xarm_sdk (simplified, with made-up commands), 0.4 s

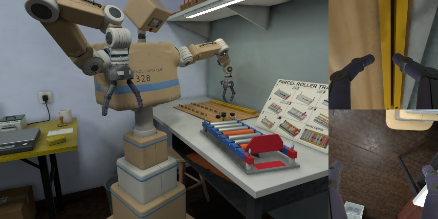R 270 -276 245, 0 0 -100, 0 100 0, 126, tips 0 -74 146, 0 74 147. L 22 779 72, 2 8 -100, 26 96 8, 28, tips 0 23 146, 0 -22 147. Base. Camera 947 -674 428, -73 64 -24, 66 75 -3
right.set_servo_cartesian([269.6, -275.7, 245.5, 179.9, 0.0, 179.9])
right.set_gripper_position(850)
right.move_thumb(0.0, -74.4, 146.1)
right.move_index(0.0, 73.7, 146.7)
left.set_servo_cartesian([22.4, 778.8, 71.6, 175.3, 0.0, 165.1])
left.set_gripper_position(191)
left.move_thumb(0.0, 23.1, 145.7)
left.move_index(0.0, -21.8, 146.5)
base.move(0.0, 0.0, 0.0)

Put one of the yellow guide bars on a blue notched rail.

right.set_servo_cartesian([269.6, -275.8, 245.4, 179.9, 0.0, 179.9])
right.move_index(0.0, 73.6, 146.8)
left.set_servo_cartesian([23.0, 779.2, 41.1, 175.1, -0.1, 165.0])
left.move_thumb(0.0, 23.2, 145.6)
left.move_index(0.0, -21.9, 146.5)
base.move(-0.2, 0.3, 0.0)
